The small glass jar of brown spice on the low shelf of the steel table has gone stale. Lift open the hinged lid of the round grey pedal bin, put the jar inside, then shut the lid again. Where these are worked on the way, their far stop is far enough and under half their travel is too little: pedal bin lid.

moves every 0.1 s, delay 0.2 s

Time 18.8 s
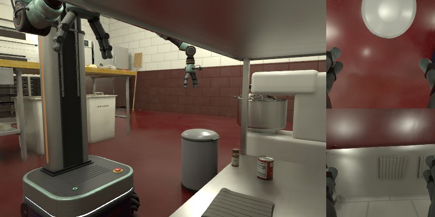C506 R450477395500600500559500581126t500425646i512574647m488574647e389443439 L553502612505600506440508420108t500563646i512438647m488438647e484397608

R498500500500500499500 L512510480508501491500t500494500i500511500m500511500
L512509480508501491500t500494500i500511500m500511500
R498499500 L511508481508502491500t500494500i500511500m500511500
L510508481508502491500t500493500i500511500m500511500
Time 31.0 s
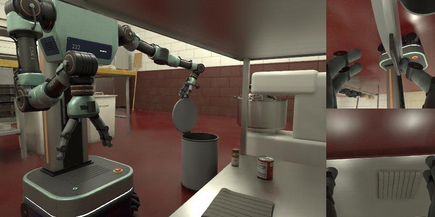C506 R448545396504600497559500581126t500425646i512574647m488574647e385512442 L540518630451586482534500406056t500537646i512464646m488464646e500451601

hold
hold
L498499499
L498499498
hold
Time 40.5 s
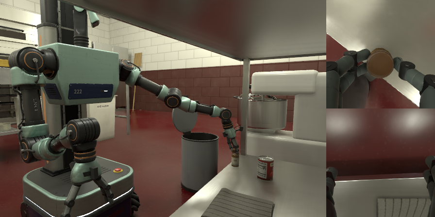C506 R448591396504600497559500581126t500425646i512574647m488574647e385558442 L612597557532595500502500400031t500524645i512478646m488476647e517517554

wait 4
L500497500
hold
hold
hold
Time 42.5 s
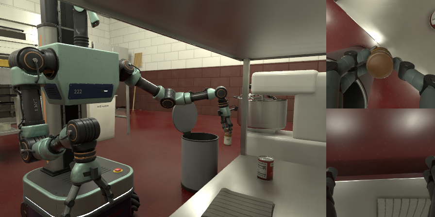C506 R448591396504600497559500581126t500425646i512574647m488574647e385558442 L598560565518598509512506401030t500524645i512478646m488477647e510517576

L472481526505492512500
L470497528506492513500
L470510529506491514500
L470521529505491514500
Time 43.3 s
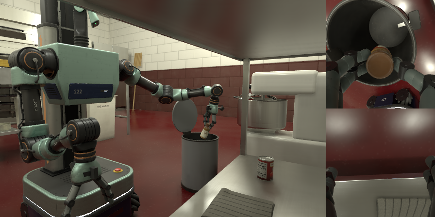C506 R448591396504600497559500581126t500425646i512574647m488574647e385558442 L573569588480595523529528409030t500524645i512478646m488477647e506514585

L478544516502495506500
L481546512501496503500
L484548509500497501500
L487549506499499499500
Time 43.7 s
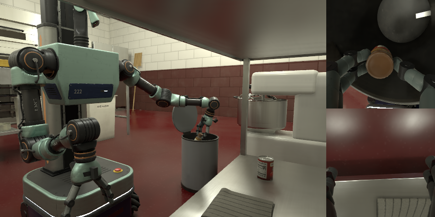C506 R448591396504600497559500581126t500425646i512574647m488574647e385558442 L564587594471593523533533411030t500524645i512478646m488477647e503520584

L491549504498500496500
L496550502496502493500
L502549502495503490500
L507544501494504488500
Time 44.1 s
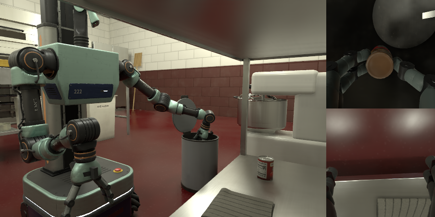C506 R448591396504600497559500581126t500425646i512574647m488574647e385558442 L560610596475595520535528410030t500524645i512478646m488477647e500527580

L509540501494505486500
L510535501495506484500
L511531502495506483500
L509525502496505484500
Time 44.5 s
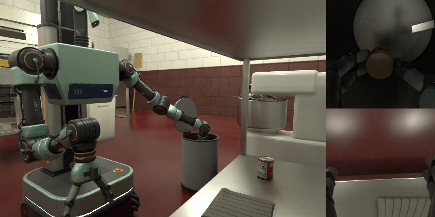C506 R448591396504600497559500581126t500425646i512574647m488574647e385558442 L565631597498599512531512406030t500524645i512478646m488477647e500531576

L508519502497505485500
L505512502498503489500
L503507502498502492500m500521492
hold
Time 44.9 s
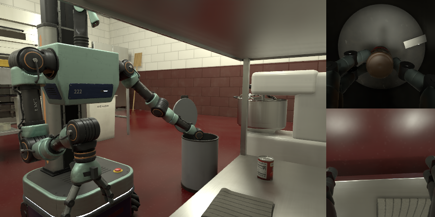C506 R448591396504600497559500581126t500425646i512574647m488574647e385558442 L568638597516598507527503404030t500524645i512478646m488477647e497533575

hold
hold
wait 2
L500498500t500482494i500514496m500516495
Lt500494499i500505499m500505499
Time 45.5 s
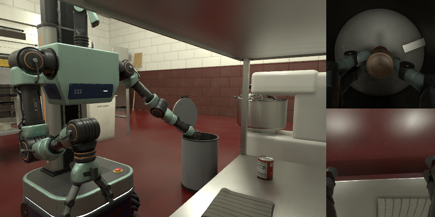C506 R448591396504600497559500581126t500425646i512574647m488574647e385558442 L568639598519598506527501404030t500524645i512478646m488477646e497534575

Lt500501500i500499500m500499500
Lt500502500i500498500m500498500
Lt500503500i500497500m500497500
Lt500503500i500496500m500496500
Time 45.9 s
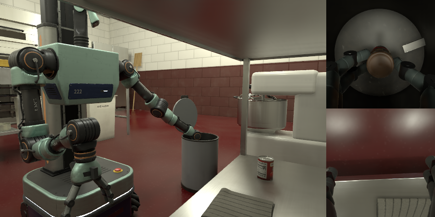C506 R448591396504600497559500581126t500425646i512574647m488574647e385558442 L568639598519598506527501404035t500527646i512476647m488475647e497534575

Lt500511500i500489500m500490500
Lt500509500
Li500492500
hold
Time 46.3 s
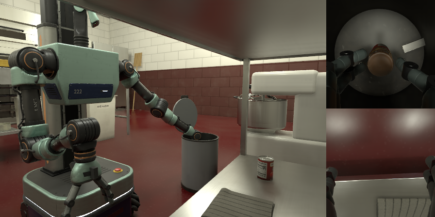C506 R448591396504600497559500581126t500425646i512574647m488574647e385558442 L569639598519598506527501404050t500535646i512468647m488467647e497534575

hold
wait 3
R499498500 L500497500
R499494500e500495500 L500493500e499496501
R500488500e500488500 L500488500e500489499
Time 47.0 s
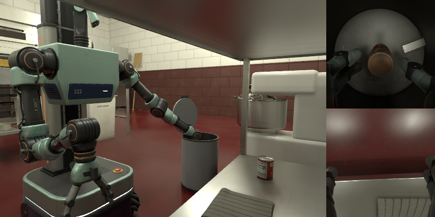C506 R448590396504600497559500581126t500425646i512574647m488574647e385558442 L569639598519598506527501404055t500537646i512465647m488465647e497534575

R500483500e501483500 L499482500e499484500
R499479500e501480500 L499477499e495482505
R499474500e502479499 L499473500e491481511
R500475500e502480499 L499475500e494481507
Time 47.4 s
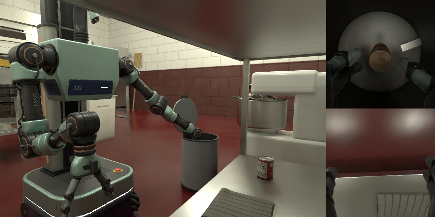C506 R448584396504600497559500581126t500425646i512574647m488574647e385552442 L569632598519598506527501404055t500537646i512465647m488465647e496528577

R500480500e501480500 L499480500e500481500
R499482500e500481500 L500480500e501481498
R499482500e500481500 L500480499e500481499
R499480500e500481500 L500479500e499481501
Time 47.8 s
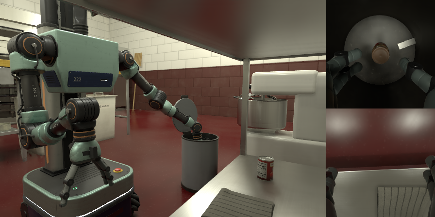C506 R448573396504600497559500581126t500425646i512574647m488574647e386543441 L569622598520598506527501404055t500537646i512465647m488465647e494519578

R500480500e501481500 L499480500e499481500
R500481499e500480500 L499480500e500481499
R499481500e500480500 L499480500e500481499
R499481500e500480500 L500480500e501481499
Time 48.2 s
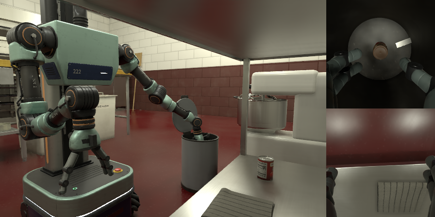C506 R448565396504600497559500581126t500425646i512574647m488574647e386535441 L569613598520598506527501404055t500537646i512465647m488465647e494511578

R499480500e501481500 L500480500e500481500
R500481500e500481500 L500480499e500481499
R500482500e500481500 L499481500e501481498
R499481500e500480500 L499480500e500480499
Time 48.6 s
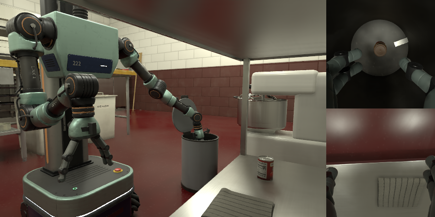C506 R448557396504600497559500581126t500425646i512574647m488574647e386527441 L569605598520598506527501404055t500537646i512465647m488465647e494503578

R499481500e500480500 L499479500e500481499
R499480500e500480500 L500479500e500480499
R499481500e500480500 L500480500e501481498
R499484500e499481501 L500483499e504481494
